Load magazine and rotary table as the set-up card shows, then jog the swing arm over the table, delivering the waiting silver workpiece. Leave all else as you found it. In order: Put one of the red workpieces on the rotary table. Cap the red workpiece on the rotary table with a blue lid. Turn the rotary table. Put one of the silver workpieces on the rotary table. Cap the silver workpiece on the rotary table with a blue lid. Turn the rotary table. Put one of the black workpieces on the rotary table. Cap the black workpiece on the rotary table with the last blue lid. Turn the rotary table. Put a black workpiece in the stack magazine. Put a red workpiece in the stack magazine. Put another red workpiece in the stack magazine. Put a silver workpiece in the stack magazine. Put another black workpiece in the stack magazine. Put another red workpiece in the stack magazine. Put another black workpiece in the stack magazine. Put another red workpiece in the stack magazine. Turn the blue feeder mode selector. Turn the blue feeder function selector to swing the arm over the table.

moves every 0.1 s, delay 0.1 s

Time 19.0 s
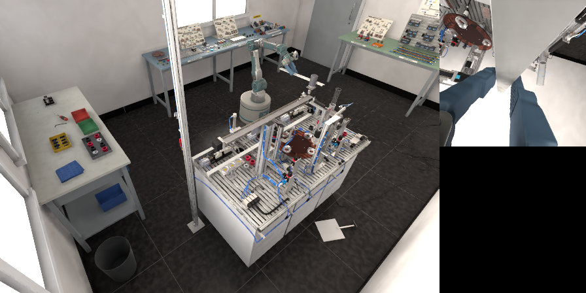C543 R675748757548559435581500559030e594729879

B489556479
B488561477
B488564475
B487566474
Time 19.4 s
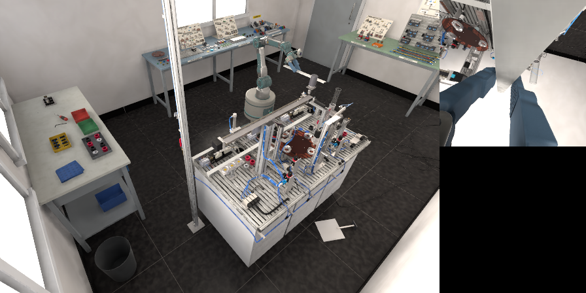C543 R687748772543559432584500553030e615729899

B487567474
B487567475
B487565476
B488561477
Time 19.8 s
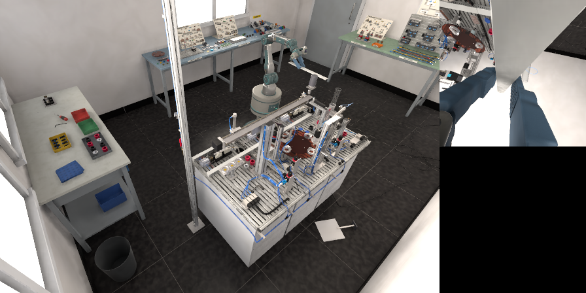C543 R701748787538559428588500547030e639729920

B489555479
B490549481
B491542484
B493534487
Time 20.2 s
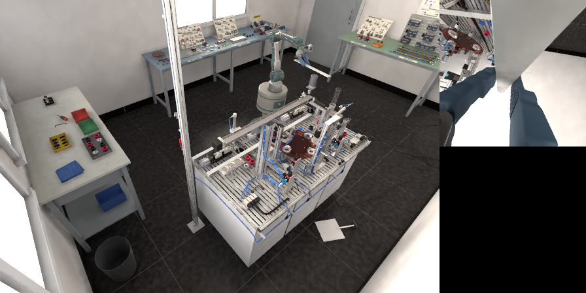C543 R714748799533559426591500541030e658729934

B495525490
B497516494
B499507497
B500505496
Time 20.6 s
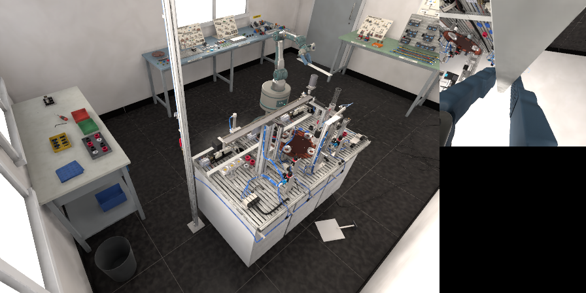C543 R719748804531559425592500539030e665729939

B501511492
B502519486
B503527480
B505534474
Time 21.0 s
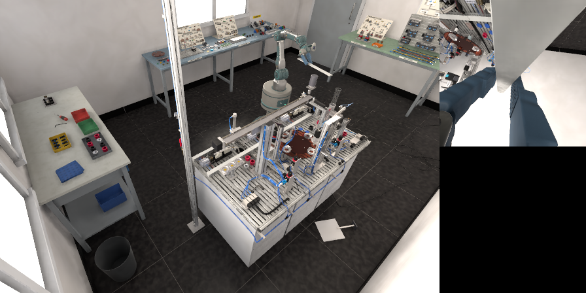C543 R721748804529559425593500536030e674729941

B506541469
B506548464
B507554460
B508558457
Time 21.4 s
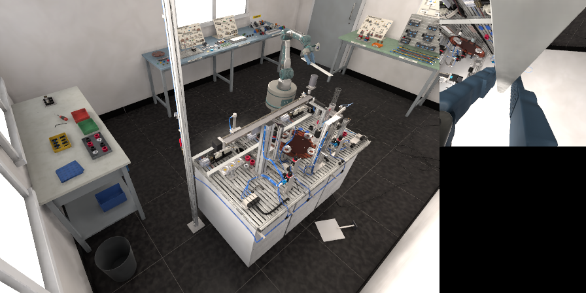C543 R728748804522559422596500526030e697729946

B509562453
B510566450
B510569449
B510570448
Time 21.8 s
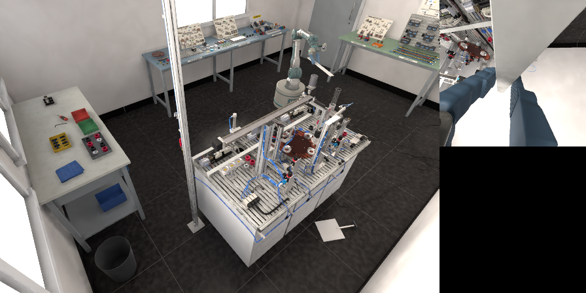C543 R740748804510559420599500512030e730729949

B510570448
B511569448
B511568449
B510566451
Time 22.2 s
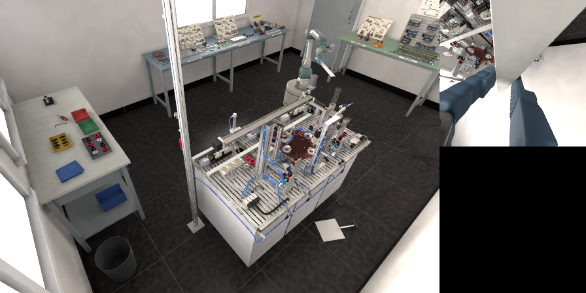C543 R753748802497559419600500496030e765729946

B509563453
B508558456
B507553460
B506548464
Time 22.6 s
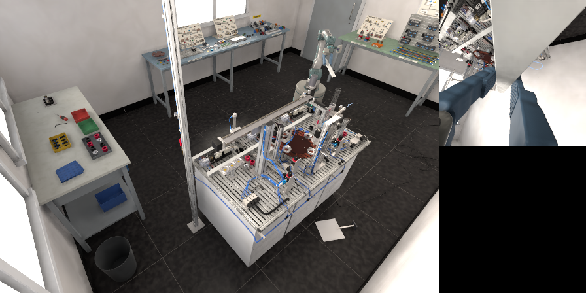C543 R763748798486559420598500482030e795729940

B506542469
B505535474
B503527480
B502519486
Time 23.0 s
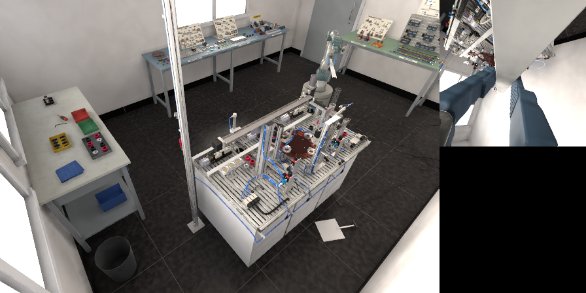C543 R770749794478559422596500473030e812729934

R498499502 B501511491
hold
hold
hold
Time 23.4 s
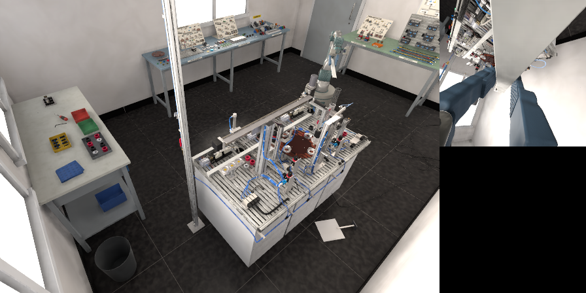C543 R771749794477559423596500471030e815729932

B501502499
B502505499
B504510498
B507514497
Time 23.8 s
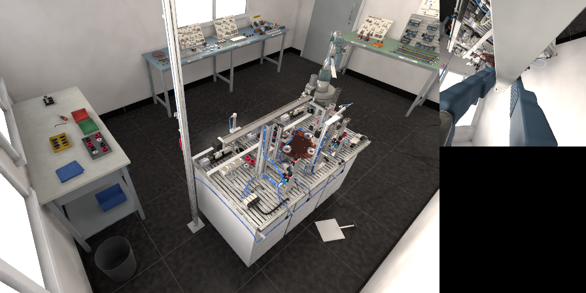C543 R772749793477559422596500471030e817729931

B510519496
B512523496
B513527495
B515532494
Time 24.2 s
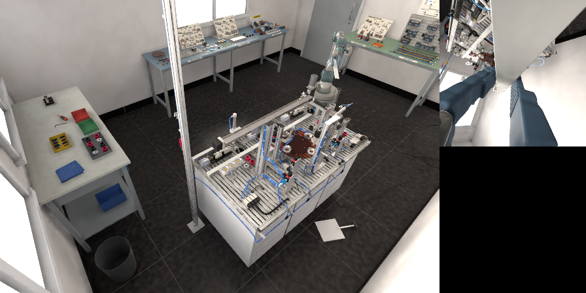C543 R777749786476559423595500470030e825729923

B518536493
B520540493
B521543492
B523546491
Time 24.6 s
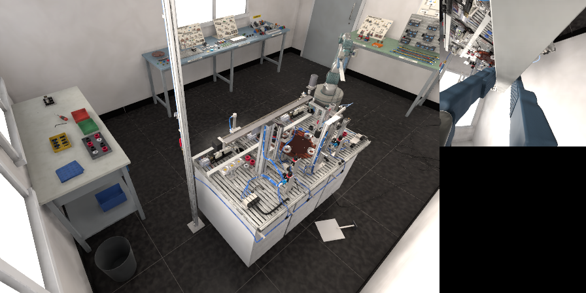C543 R788749775474559423595500468030e840729910

B525550490
B526553490
B527555490
B529558489
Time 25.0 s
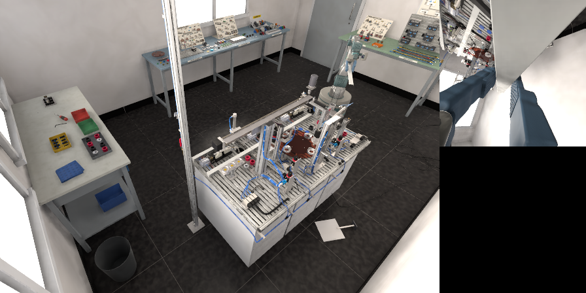C543 R802749758472559424594500465030e858729891

B530560488
B531562488
B532563488
B532565488
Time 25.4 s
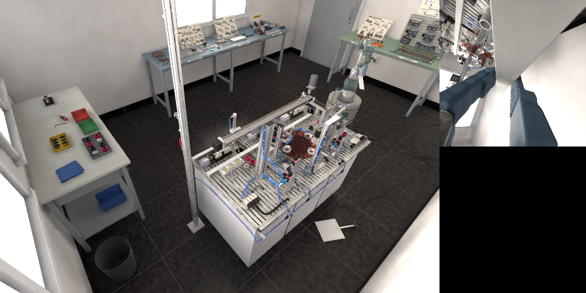C543 R818749738469559425592500462030e879729868

B533566488
B533566488
B533566487
B533566487
